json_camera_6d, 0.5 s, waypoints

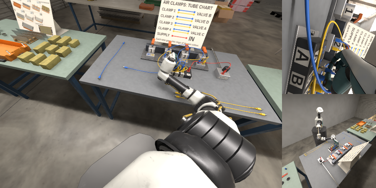R 277 -241 729, 82 1 57, -34 -79 51, 2, tips 19 34 106, 20 57 108, 7 45 62, -11 44 55, -22 42 50. Base. Camera 504, 6 -58 -82
{"arm": {"position": [0.277, -0.241, 0.729], "rotation": [-0.450, 0.616, 0.646, -0.342, -0.788, 0.512], "gripper": 0.002, "thumb": [0.019, 0.034, 0.106], "index": [0.020, 0.057, 0.108], "middle": [0.007, 0.045, 0.062], "ring": [-0.011, 0.044, 0.055], "little": [-0.022, 0.042, 0.050]}, "base": [0.000, 0.000, 0.000]}

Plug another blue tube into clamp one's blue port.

{"arm": {"position": [0.266, -0.247, 0.721], "rotation": [-0.450, 0.616, 0.646, -0.342, -0.788, 0.512], "gripper": 0.000, "thumb": [0.020, 0.043, 0.102], "index": [0.021, 0.047, 0.103], "middle": [0.007, 0.045, 0.063], "ring": [-0.011, 0.043, 0.055], "little": [-0.022, 0.041, 0.051]}, "base": [0.000, 0.000, 0.000]}
